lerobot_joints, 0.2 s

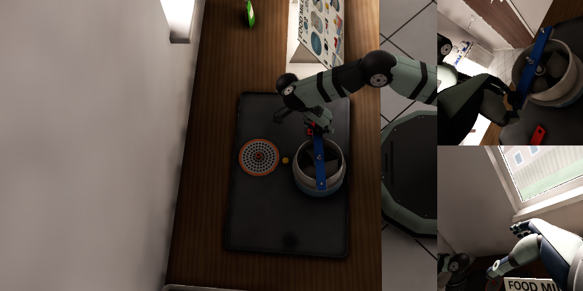R joints 149 21 -7 111 -58 12 25, 554 -109 1154, 13 97 -20, 99 -12 8, 81, tips 13 -10 103, 18 89 104, 3 90 105, -11 90 102. L joints 117 -8 -16 63 -67 -87 -139, 482 197 921, 0 0 -100, 94 -33 0, 14, tips 16 -21 91, 14 -56 93, 5 -38 53, -8 -36 47. Torso joints 697. Base. Camera 493 952 2463, 16 -40 -90, -99 -11 -13
{"right_j1.pos": 148.9, "right_j2.pos": 20.6, "right_j3.pos": -7.1, "right_j4.pos": 111.3, "right_j5.pos": -58.0, "right_j6.pos": 12.1, "right_j7.pos": 24.8, "right_grip.pos": 100, "right_thumb_x.pos": 12.5, "right_thumb_y.pos": -10.3, "right_thumb_z.pos": 103.3, "right_index_x.pos": 17.8, "right_index_y.pos": 89.0, "right_index_z.pos": 104.3, "right_middle_x.pos": 3.3, "right_middle_y.pos": 89.6, "right_middle_z.pos": 105.3, "right_ring_x.pos": -10.6, "right_ring_y.pos": 89.9, "right_ring_z.pos": 102.2, "left_j1.pos": 116.6, "left_j2.pos": -8.2, "left_j3.pos": -16.1, "left_j4.pos": 63.4, "left_j5.pos": -66.6, "left_j6.pos": -86.5, "left_j7.pos": -139.4, "left_grip.pos": 17, "left_thumb_x.pos": 15.7, "left_thumb_y.pos": -20.6, "left_thumb_z.pos": 91.3, "left_index_x.pos": 14.4, "left_index_y.pos": -56.3, "left_index_z.pos": 92.6, "left_middle_x.pos": 5.4, "left_middle_y.pos": -37.8, "left_middle_z.pos": 53.0, "left_ring_x.pos": -8.3, "left_ring_y.pos": -36.5, "left_ring_z.pos": 46.6, "t1.pos": 697.1, "forward.pos": 0.0, "left.pos": 0.0, "turn_left.pos": 0.0}

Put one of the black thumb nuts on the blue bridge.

{"right_j1.pos": 148.9, "right_j2.pos": 20.6, "right_j3.pos": -7.1, "right_j4.pos": 111.3, "right_j5.pos": -58.0, "right_j6.pos": 12.1, "right_j7.pos": 24.8, "right_grip.pos": 100, "right_thumb_x.pos": 12.5, "right_thumb_y.pos": -10.3, "right_thumb_z.pos": 103.3, "right_index_x.pos": 17.8, "right_index_y.pos": 89.0, "right_index_z.pos": 104.3, "right_middle_x.pos": 3.3, "right_middle_y.pos": 89.6, "right_middle_z.pos": 105.3, "right_ring_x.pos": -10.6, "right_ring_y.pos": 89.9, "right_ring_z.pos": 102.2, "left_j1.pos": 118.0, "left_j2.pos": 1.5, "left_j3.pos": -4.5, "left_j4.pos": 64.9, "left_j5.pos": -54.4, "left_j6.pos": -89.3, "left_j7.pos": -129.9, "left_grip.pos": 22, "left_thumb_x.pos": 15.2, "left_thumb_y.pos": -16.1, "left_thumb_z.pos": 91.8, "left_index_x.pos": 13.9, "left_index_y.pos": -60.8, "left_index_z.pos": 91.6, "left_middle_x.pos": 5.4, "left_middle_y.pos": -37.3, "left_middle_z.pos": 54.0, "left_ring_x.pos": -8.3, "left_ring_y.pos": -36.0, "left_ring_z.pos": 47.5, "t1.pos": 697.1, "forward.pos": 0.0, "left.pos": 0.2, "turn_left.pos": 0.0}
